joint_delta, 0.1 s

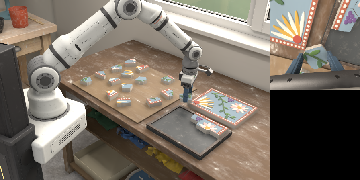R joints 42 49 84 0 47 43, 522 -416 81, 0 0 -100, -100 -9 0, 61. Torso joints 527. Base. Camera -742 -825 873, 76 41 -51, 48 -88 1

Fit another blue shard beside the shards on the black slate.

R547479544500479258489
